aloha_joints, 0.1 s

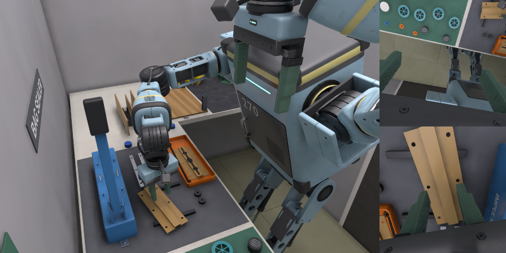R joints 100 7 -94 86 82 -85 -23, 455 27 909, -1 -1 -100, 98 22 -1, 38. L joints 170 52 -105 101 134 -115 54, 335 290 1344, 0 0 -100, 0 -100 0, 110. Torso joints 466. Base. Camera 592 634 1529, -31 -79 -53, -93 37 -1
[2.963, 0.900, -1.832, 1.754, 2.345, -2.014, 0.947, 1.00, 1.743, 0.129, -1.635, 1.503, 1.429, -1.492, -0.404, 0.34, 0.466, 0.000, 0.000, 0.000]

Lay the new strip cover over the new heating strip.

[2.964, 0.900, -1.832, 1.755, 2.346, -2.014, 0.948, 1.00, 1.711, 0.119, -1.652, 1.489, 1.396, -1.461, -0.419, 0.34, 0.466, 0.000, 0.000, 0.000]
